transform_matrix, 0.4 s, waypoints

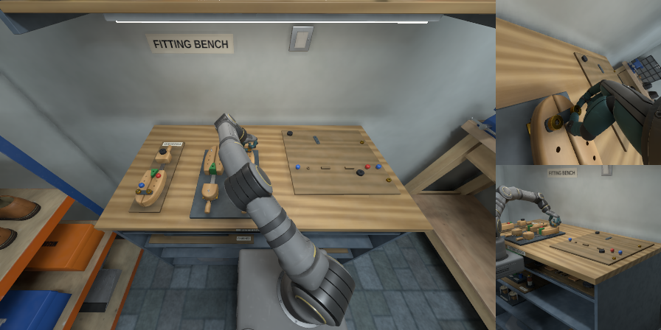R 589 152 61, 0 0 -100, 47 -88 0, 7, tips 14 25 90, 15 51 92, 5 37 53. Base. Head 0 49. Camera 18 160 622, 65 0 -76, 0 -100 0
matrix: 0.883 0.470 -0.001 0.589 0.470 -0.883 -0.002 0.152 -0.002 0.001 -1.000 0.061; gripper: 0.007; thumb: 0.014 0.025 0.090; index: 0.015 0.051 0.092; middle: 0.005 0.037 0.053
base: 0.000 0.000 0.000
head: 0.001 0.862

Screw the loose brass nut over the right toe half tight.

matrix: 0.273 0.962 -0.004 0.591 0.962 -0.273 0.004 0.153 0.003 -0.005 -1.000 0.064; gripper: 0.012; thumb: 0.014 0.022 0.090; index: 0.015 0.055 0.092
